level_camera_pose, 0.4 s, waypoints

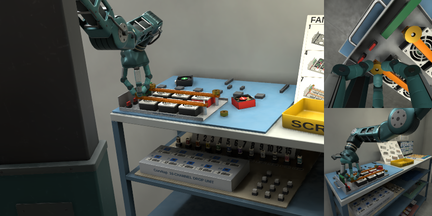R -132 495 1520, 0 100 -1, 93 0 -37, 17, tips 0 -19 152, 14 8 151, -14 8 152. Base. Camera 1444, -4 35 94, 99 11 0
R467624630500600499593500463017t500500500i500500500m500500500 B500500500

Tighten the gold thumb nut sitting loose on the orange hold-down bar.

R467624630500600500523500403019t500530482i468481473m532480473
